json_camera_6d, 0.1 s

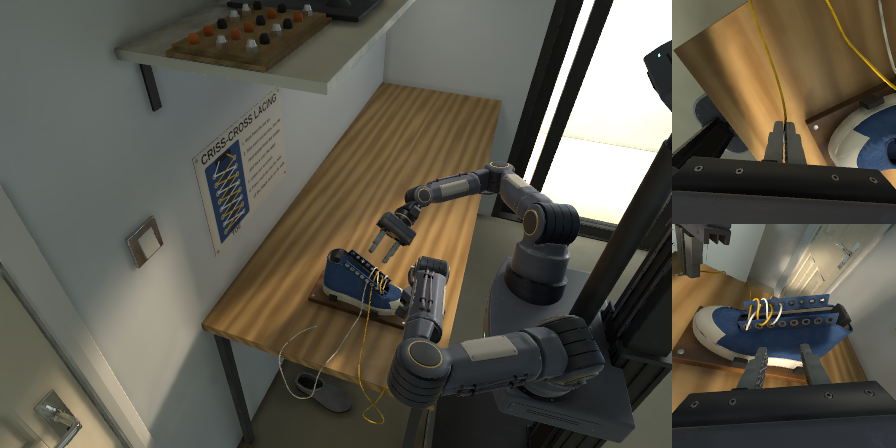R 129 90 1312, -57 77 -27, -77 -62 -14, 42. L 215 278 1179, -3 74 67, -59 -56 58, 3. Base. Camera 1047, 0 -76 -65
{"right": {"position": [0.129, 0.090, 1.312], "rotation": [0.278, -0.128, -0.952, -0.771, -0.621, -0.142], "gripper": 0.042}, "left": {"position": [0.215, 0.278, 1.179], "rotation": [-0.804, 0.378, -0.458, -0.593, -0.556, 0.582], "gripper": 0.003}, "base": [0.000, 0.000, 0.000]}

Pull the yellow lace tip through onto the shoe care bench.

{"right": {"position": [0.129, 0.090, 1.313], "rotation": [0.278, -0.128, -0.952, -0.771, -0.621, -0.142], "gripper": 0.042}, "left": {"position": [0.184, 0.245, 1.168], "rotation": [-0.716, 0.432, -0.547, -0.690, -0.556, 0.463], "gripper": 0.003}, "base": [0.000, 0.000, 0.000]}
